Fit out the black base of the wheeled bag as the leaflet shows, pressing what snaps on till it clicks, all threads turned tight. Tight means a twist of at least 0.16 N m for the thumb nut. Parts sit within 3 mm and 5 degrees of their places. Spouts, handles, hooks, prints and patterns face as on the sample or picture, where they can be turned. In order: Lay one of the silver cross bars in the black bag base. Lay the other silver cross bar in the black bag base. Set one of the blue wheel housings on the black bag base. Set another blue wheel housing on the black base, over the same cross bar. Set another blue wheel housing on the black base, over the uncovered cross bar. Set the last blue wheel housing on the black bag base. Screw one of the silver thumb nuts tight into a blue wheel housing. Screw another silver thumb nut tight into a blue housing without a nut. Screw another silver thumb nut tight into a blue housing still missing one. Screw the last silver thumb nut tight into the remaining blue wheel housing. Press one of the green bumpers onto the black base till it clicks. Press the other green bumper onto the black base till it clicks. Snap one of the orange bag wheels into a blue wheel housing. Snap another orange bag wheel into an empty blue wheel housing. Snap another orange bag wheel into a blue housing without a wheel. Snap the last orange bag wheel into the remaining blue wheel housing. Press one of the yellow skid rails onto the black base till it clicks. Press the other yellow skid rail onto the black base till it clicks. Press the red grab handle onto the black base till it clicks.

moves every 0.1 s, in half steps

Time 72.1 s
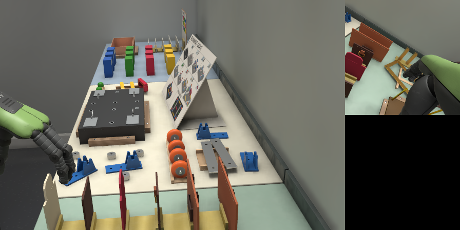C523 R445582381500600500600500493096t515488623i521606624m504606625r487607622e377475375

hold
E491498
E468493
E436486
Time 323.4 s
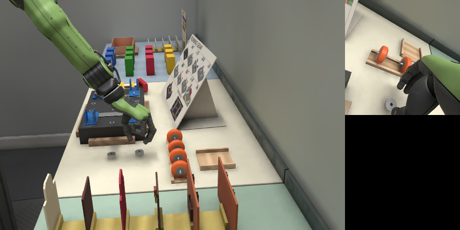C523 R475630502497600500598502480034t515522624i524571625m506571625r490540566e411521502

R501514498501504498500
R501528498500508496500
R501538498499504497500
R500540500499496497500
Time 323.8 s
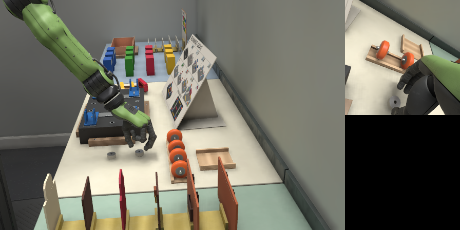C523 R475636501499600500597501477034t515522624i524571625m506571625r490540566e408528505

R499534502
R499524502500496500500
R500512500
R500504500
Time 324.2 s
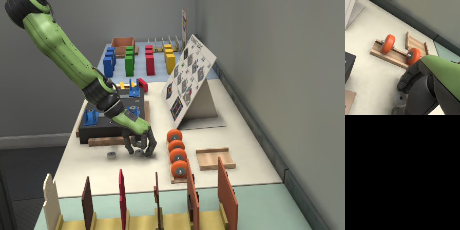C523 R475640502500600500598500480034t515522624i524571625m506571625r490540566e407534509

R500500500500500500500
hold
Rt500503500i500497500m500496500
Rt500504500i500496500m500495500
Rt500504500m500495500
Rt500504500i500496500m500495500
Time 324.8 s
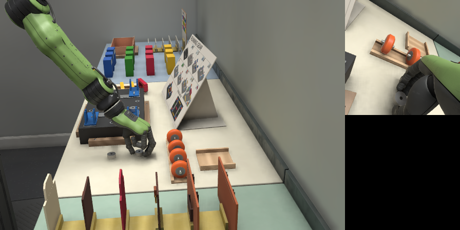C523 R475640502500600500598500480026t515526624i524567625m506566625r490540566e407534509

Rt500503500m500495500
Rt500503500i500496500m500495500
Rt500499500i500496500m500500499
Ri500496500m500501499
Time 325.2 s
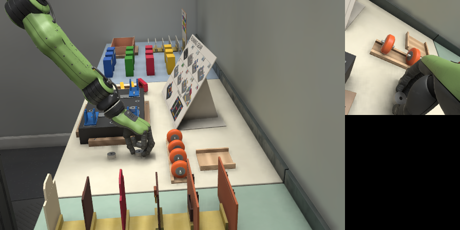C523 R475640502500600500598500480021t515527624i524563625m506563626r490540566e407534509

Rt500502500i500501500m500498500
Rt501508499i499500500m500496500r500500499
Rm500496499r500500497
Ri500497499
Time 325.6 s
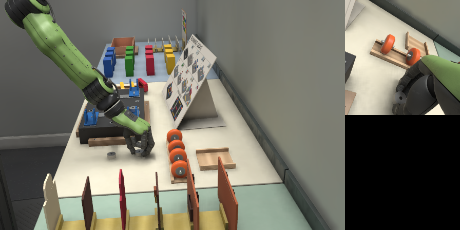C523 R475640502500600500598500480020t515528624i523564625m506562626r490540566e407534509

Rt500506498m500496498r500500497
Rr500500497
Rt500507498r500500497
R500498500r500500497
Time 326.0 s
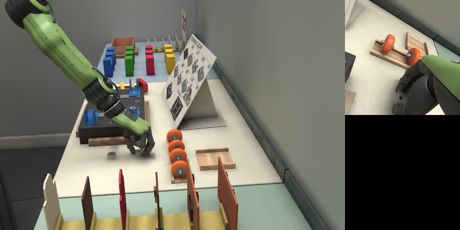C523 R475640501500600500598500480019t516528624i524563625m506562625r490540561e407534509

R500486500r500501497
R506466501497500501500
R522440510492500498500
R534420525486500497500r500501499
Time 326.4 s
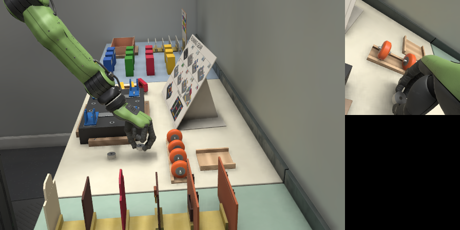C523 R477633502500600497598500480019t516528624i524563625m506562625r490541558e409527505

R534412546482498495500t500508498i499497499m500495498
R527412563479496493500t500509498r500501498
R512416575477494492500i499496499
R490424581480492491500
